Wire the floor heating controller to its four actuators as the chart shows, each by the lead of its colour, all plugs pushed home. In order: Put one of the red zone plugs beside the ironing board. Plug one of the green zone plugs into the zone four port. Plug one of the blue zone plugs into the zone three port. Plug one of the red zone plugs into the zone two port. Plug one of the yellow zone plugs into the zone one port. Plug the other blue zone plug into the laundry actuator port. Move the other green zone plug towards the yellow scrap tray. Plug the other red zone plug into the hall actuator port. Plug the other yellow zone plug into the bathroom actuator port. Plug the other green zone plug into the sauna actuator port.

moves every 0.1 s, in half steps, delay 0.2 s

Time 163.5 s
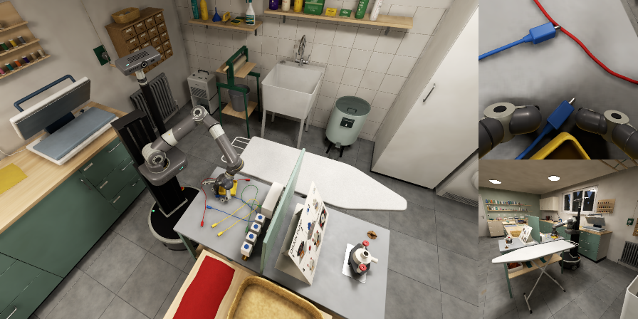C549 R447812442454583470433489573032t500472657i530624657m500527660r470625656e423722538

hold
Rt500501502m500499500
Rt500505501m500495500
hold
Rm500495500
R498506502t500502501m500494500
Rt500498501m500499500
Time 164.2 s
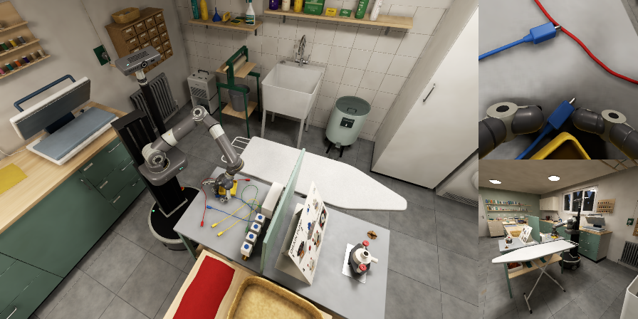C549 R447812442454583470433489573025t500475657i530624657m500523660r470625656e423722538

Rt500498500i500499501m500497498r500498502
Rt500500499i500495504m500496497r500493506
Rt500503500i500493506m500492497r500493506
R500502502t500503500i500492506r500492506
R500500502t500503500i500492506r500492506
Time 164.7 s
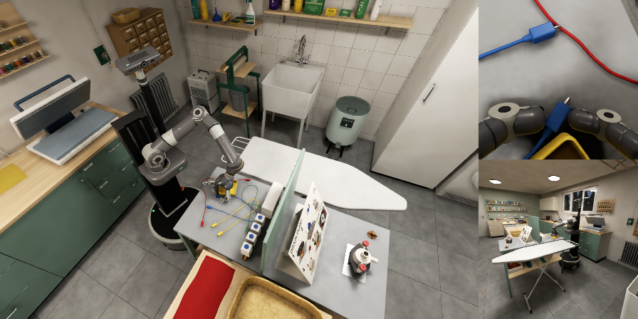C549 R447812442454583470433489573020t500476656i530623658m500519659r470623658e423722538

Rt500504500i500492506m500497499r500492506
Ri500492505m500497499r500492506
R500500498t500504499i500492505m500496499
Rt500504499i500492505r500492506
R500494498i500492504m500495498
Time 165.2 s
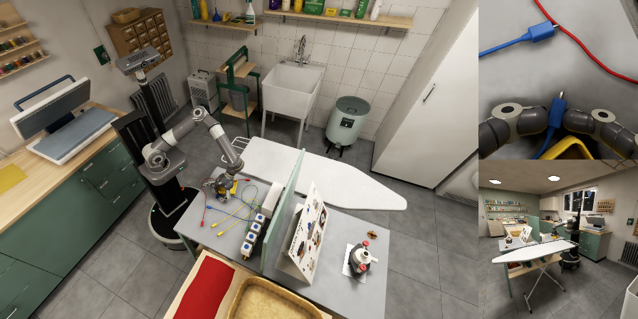C549 R447812442453583471433488573012t500479656i530611667m500514658r470617663e423722537

R500486498t500504499i500492504r500492505
R500476500i500493504m500494498r500492505
R498466502m500495498r500492505
R498458500t500502500i500499501m500497500r500492505
R500456498t500501500i500505498m500498500r500496502
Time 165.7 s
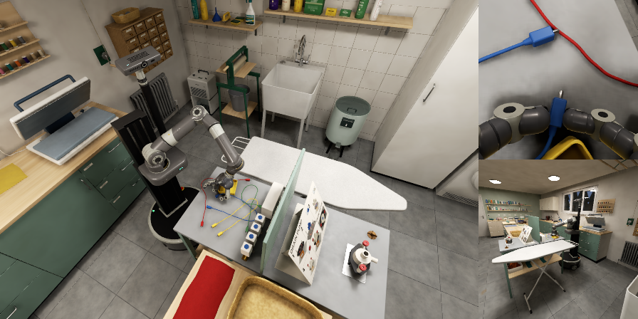C549 R447809442453583471433488573011t500480657i530599674m500514659r470608669e423721537

R500468500i500508496m500498499r500501499
R500486500i500508495r500505497
Rt500503499i500506496m500496498r500505497
hold
Ri500503498r500503498
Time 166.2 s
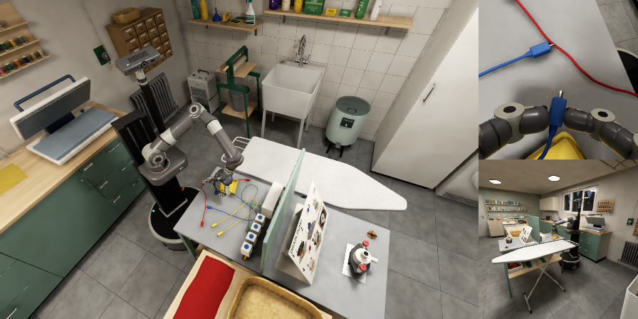C549 R447800442454583470433489573011t500480657i530604672m500515660r470604671e420716537

hold
hold
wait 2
R516494499502486500500i500501500r500501499
R532488495506472500500t500505498i500499501m500492497r500499501
R546488494508456502500t500507496i500495503m500488494r500495503
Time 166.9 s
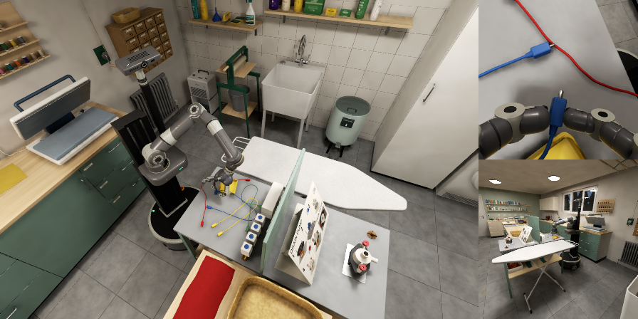C549 R447800442453583470433488573011t500480657i530609668m500515660r470609669e420716537

R556492492510444506500t500509495i500492505m500486492r500492504
R562496492512436508500t500510495i500492505m500484491r500492505
R564498490512432510500t500512494i500492504m500482490r500492504
R564498490511432514500t500513493i500494503m500480488r500494503
R566500492509432516500t500514492i500495502m500479487r500495502
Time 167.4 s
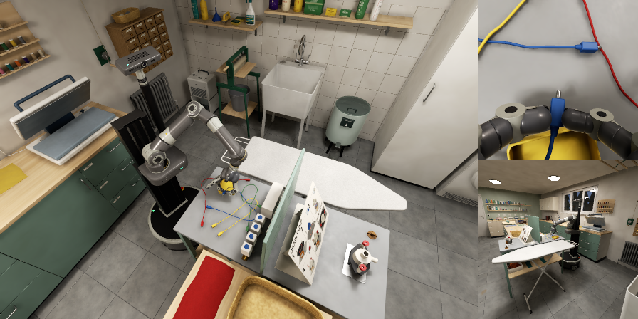C549 R461798440465584459409479535009t500481657i530603672m500513660r470602672e418710535

R566502490505434520500
R564502490501434522500i500497501r500498501
R564504490499434522500
R564504490495434524500
R562506488489436524500
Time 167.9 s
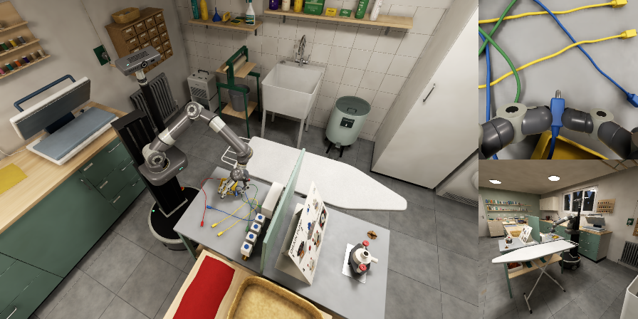C549 R479798437479583448412461473008t500482657i530596676m500513660r470596675e419707529

R562508490485436523500
R562508490481436523500
R560508488477438521500
R558510488473442515500
R556512488474448511500
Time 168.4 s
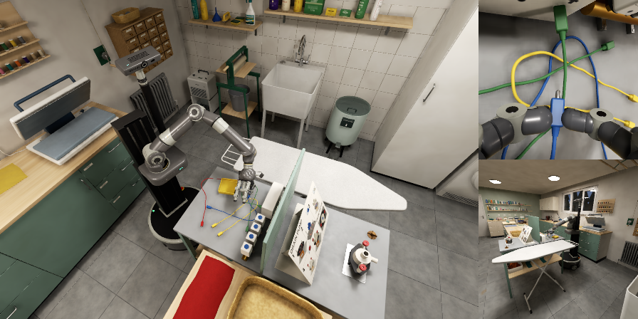C549 R497800434498573432455438435008t500482657i530594676m500513660r470595676e422711529

R551510486482464507500
R541510485490482502500
R522506489494492500500
Rt500512493m500481488r500499501
R498498500500500498500t500511494i500499501m500483490
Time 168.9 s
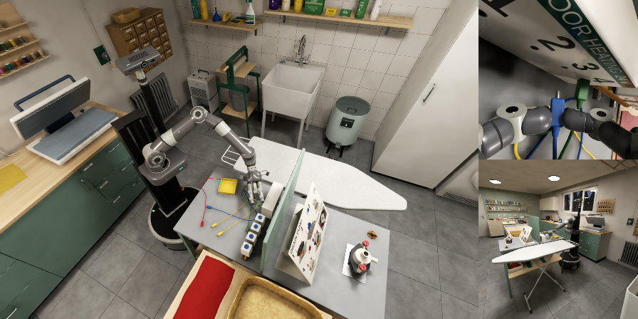C549 R513802430519561423489423437008t500482657i530594676m500513660r470595676e424718532

Rt500507496i500497502m500488494r500496502
Rt500506496i500498501m500491495r500498501
R506500496496504494500i500499500r500499500
R516502493491516482500t500506497i500501499m500490495r500501499
R520504493491518478500t500506496i500502499m500489494
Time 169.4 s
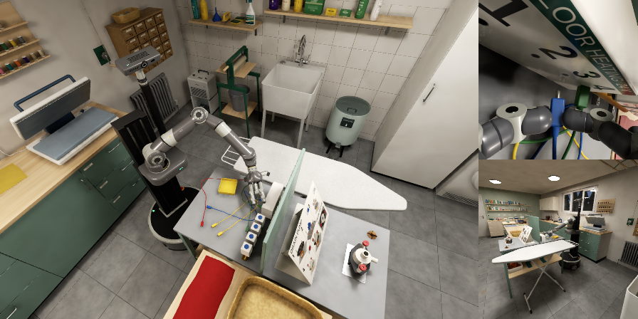C549 R514803430520560422489423438008t500482657i530593677m500513660r470593677e425719532

R516502493494510488500t500508496m500487493r500502499
R510498492t500509494m500484491
R506500494t500509495m500485492
R506500498t500506497i500499501m500490495r500499501
R506500498t500507496m500488494r500499500
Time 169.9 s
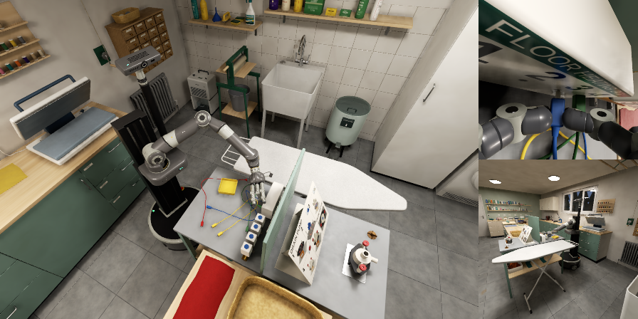C549 R517803427519553417474422444008t500482657i530594676m500514660r470594676e428729534

R508502494t500508495i500500501m500486492r500499500
R512502492t500510495i500501499m500484491r500501500
R514502491t500511494m500482490
R517504487t500512494m500480489r500501500
R517504487t500513493m500479488
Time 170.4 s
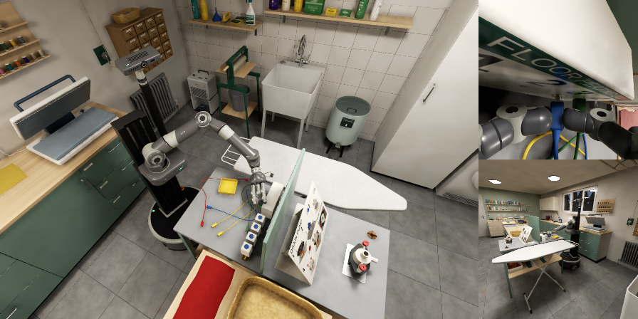C549 R519803427519553417474421444007t500483656i530594677m500513659r470593677e429730534

R512502490
R508500492
hold
R500500498
R494500500
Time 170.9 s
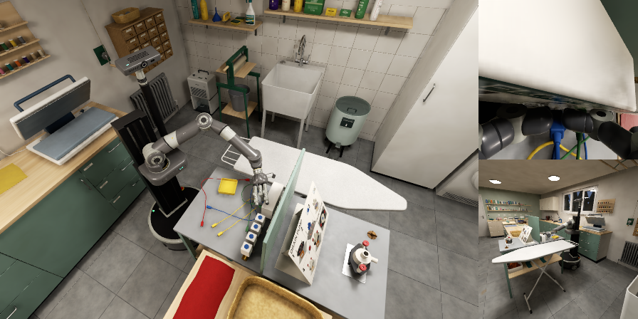C549 R522803426519553417474421444007t500483656i530594676m500513659r470594677e430731531

R492500502
R494498502t500510494i500499501m500483490r500499500
Rt500507496i500497502m500488493r500497501
Rt500505497i500497501m500491495r500498501
Ri500499500r500499500
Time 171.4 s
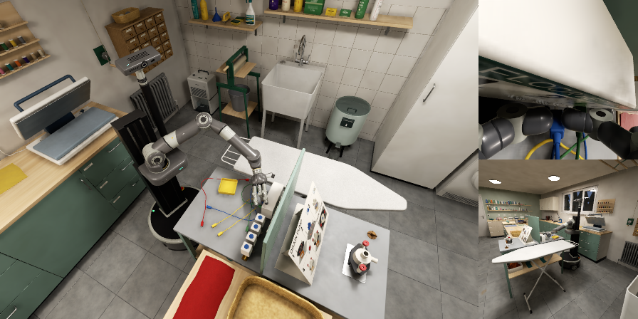C549 R521803426519553417474421444007t500483657i530594676m500513660r470594677e430730532

Rt500503498m500495497r500501500
Rt500501500i500502500m500499500
R500500498t500499500i500501500m500501500r500501500
Rt500497500m500503500
R498500500t500495500m500505500
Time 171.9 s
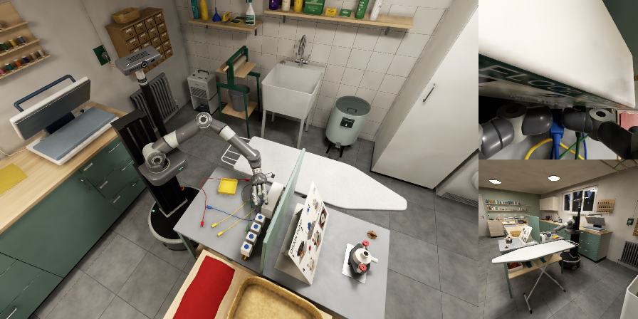C549 R520803426519553417474421444007t500482657i530594677m500513660r470593677e429730532

R490500504t500497500i500511495m500505500r500510495
R486500505498502498500t500498501i500519490m500504500r500517491
R486498505t500500501i500519489r500519489
R488500506i500515490r500516489
Ri500513490r500514489
